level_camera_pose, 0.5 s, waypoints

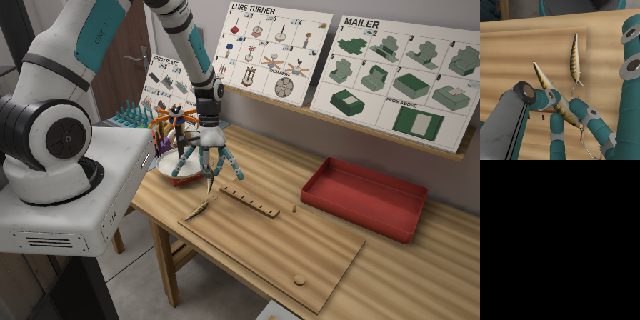R -100 598 819, -3 95 -30, 9 30 95, 20, tips 0 -13 144, 99 -32 140, 14 12 146, -16 16 146, -101 -33 139. Base. Camera 1561, 0 56 83, 100 1 0
R475650455497595470509530595020t500500500i500500500m500500500r500500500l500500500 B500500500

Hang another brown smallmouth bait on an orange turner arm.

R474626472504600495431506572005i494502503m494499498r506498498l507503504
